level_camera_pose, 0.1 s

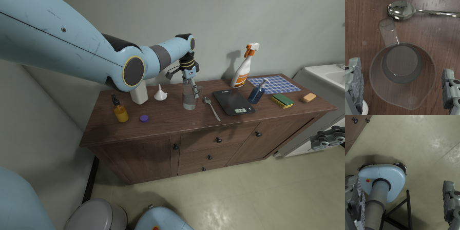R 449 308 140, -3 100 -4, 82 0 -58, 104. L 101 375 532, 25 97 6, 25 -1 -97, 104. Camera 1283, 0 73 69, 100 0 0
R612577285497600496582500442104 L525594383525597506525499403104

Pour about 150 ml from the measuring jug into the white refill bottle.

L526595383525597506525499403104
